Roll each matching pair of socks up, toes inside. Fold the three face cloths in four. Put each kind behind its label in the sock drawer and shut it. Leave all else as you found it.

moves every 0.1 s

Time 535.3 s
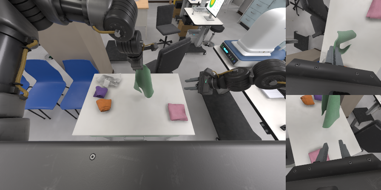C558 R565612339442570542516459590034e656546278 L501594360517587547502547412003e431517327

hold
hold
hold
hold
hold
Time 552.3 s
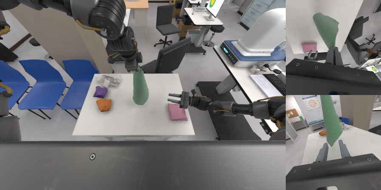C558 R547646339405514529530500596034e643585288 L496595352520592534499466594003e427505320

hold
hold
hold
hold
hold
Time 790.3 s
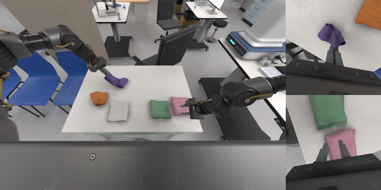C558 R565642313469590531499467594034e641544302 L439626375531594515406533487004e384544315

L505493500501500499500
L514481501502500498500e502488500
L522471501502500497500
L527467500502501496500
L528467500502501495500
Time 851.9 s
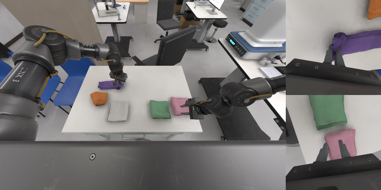C558 R565642313469590531499467594034e641544302 L459649372497599516404492528009e418550331

L491491502496496485500
L490493502496496485500
L489494502496496484500
L489495502496496484500
L489497501496496485500
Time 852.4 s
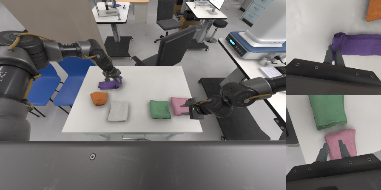C558 R565642313469590531499467594034e641544302 L454645373521597510404519521009e401551325

L488500501497495485500
L487502501497495485500
L486503501497494484500
L486504501498494484500
L486505500498494484500
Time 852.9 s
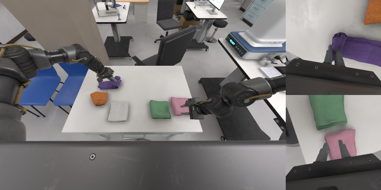C558 R565642313469590531499467594034e641544302 L448646373545589509411544511009e388558318

L487506500498495485500
L488506501498495485500
L488508501499496486500
L489510500499496486500
L490512500500496487500
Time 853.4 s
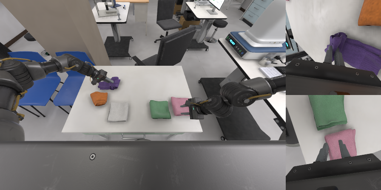C558 R565642313469590531499467594034e641544302 L441650373564576511423564503009e380567311

L492511500500496488500
L493509500500497491500
hold
hold
hold
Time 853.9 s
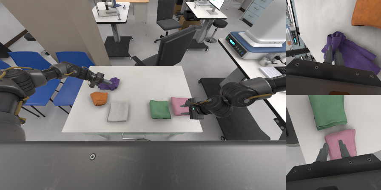C558 R565642313469590531499467594034e641544302 L439653374573567513432573501009e378573307

hold
hold
L501497500500500499500
L503493500500500498500
L506488499499500497500
L509486499499501496500
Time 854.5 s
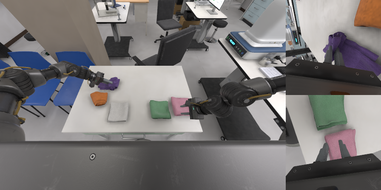C558 R565642313469590531499467594034e641544302 L440651373574566513433574500009e378572307

L511487499500501493500
L513490499500502491500
L515493499500502490500
L516493500499502489500
L515496499499502490500
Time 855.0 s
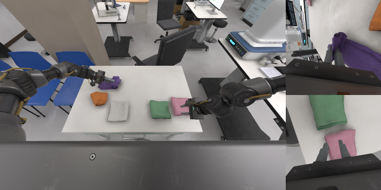C558 R565642313469590531499467594034e641544302 L446646373583555511444583502008e379575307

L512497500500501492500
L507498500
L503499500500500498500
hold
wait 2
L501501499
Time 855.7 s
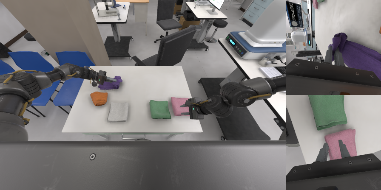C558 R565642313469590531499467594034e641544302 L450645373587549509450587502008e380578307

L503503499
L505506499500500501500
L506508500
L505510500501500503500
L504511500501500504500
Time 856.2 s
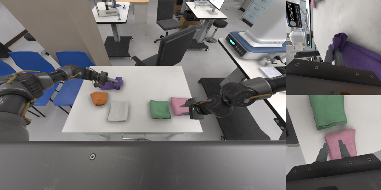C558 R565642313469590531499467594034e641544302 L452648373585551510449586503008e382579308

L502509500500500504500
L500507500500500504500
L497504500500499503500
L494502500500499503500
L490500500500498502500
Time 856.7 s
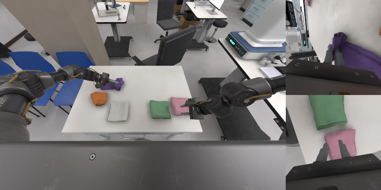C558 R565642313469590531499467594034e641544302 L451652373582556510443582502008e382579309

L488500500
L488500500500498501500
L490500500
L494500500
hold
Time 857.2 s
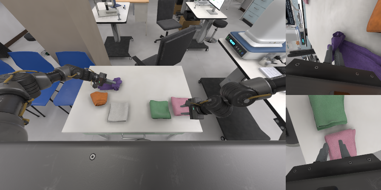C558 R565642313469590531499467594034e641544302 L446652373581558512442581501008e380578307

hold
hold
L499498500
L497496500500499501500
L494495500
L493496500501499500500
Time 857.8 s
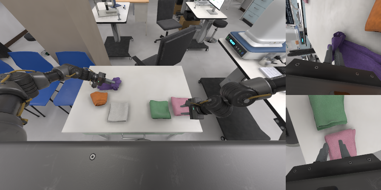C558 R565642313469590531499467594034e641544302 L445650373580559513441581500008e379577307

L492500500
L493504500500499500500
L494506500
L496505500
L498503500
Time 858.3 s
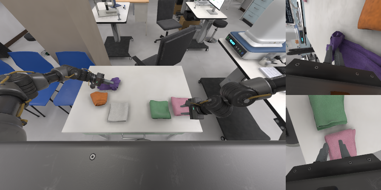C558 R565642313469590531499467594034e641544302 L442652373580558514441581500008e378577306

hold
hold
hold
L502498500500500500510
L503496500500500500515
L502495500
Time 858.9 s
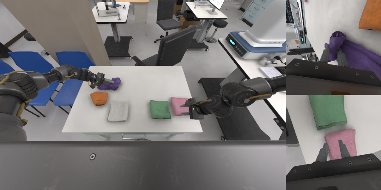C558 R565642313469590531499467594034e641544302 L442651373580559514441581500023e378577306

L498496500
L493497500
L488498500
L486499500
L487499500500500500505
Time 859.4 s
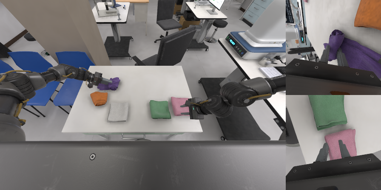C558 R565642313469590531499467594034e641544302 L438650373580559514441581500023e377576305

L488497500500500502500
L489495500500500503503
L490494500500500504500
L491493500500500504500
L492494500
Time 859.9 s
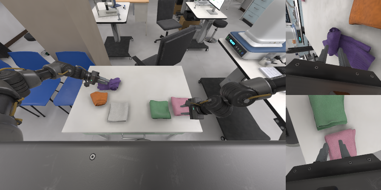C558 R565642313469590531499467594034e641544302 L433648373577563514437577500031e375572305

L494495500500500502500
hold
L499498500
hold
hold
hold
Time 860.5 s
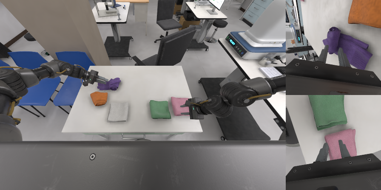C558 R565642313469590531499467594034e641544302 L432647373576564514436577500031e374571304

L500498501500500503503
L501494501500500507507e500484506
L502490501500501512500e501476507
L503488501500501516511
L504489501500500518500
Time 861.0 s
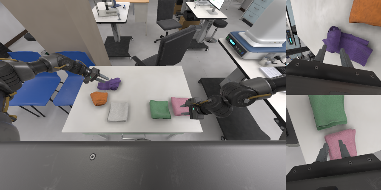C558 R565642313469590531499467594034e641544302 L432643374564576513424564500043e374563307

L504490502500500518504
L505494501500500518500
L507496501500500518504
L510498500500500518500
L512499500500500518504
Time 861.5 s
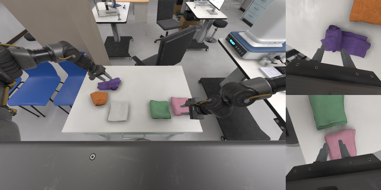C558 R565642313469590531499467594034e641544302 L436641374538591514408538500055e381553313

L514500500500500518500
L516500500500499518504
L517500500500499518500
L518500500500500518500
L517500500500500518500
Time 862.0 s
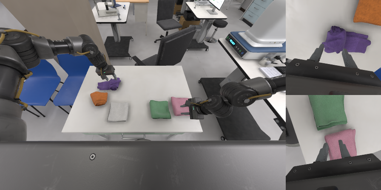C558 R565642313469590531499467594034e641544302 L444641374509599513400509499059e397548323

L516502499500500518504
L516506500500500517500
L516510500500500517500
L512513500500500516500
L507516499501500515500
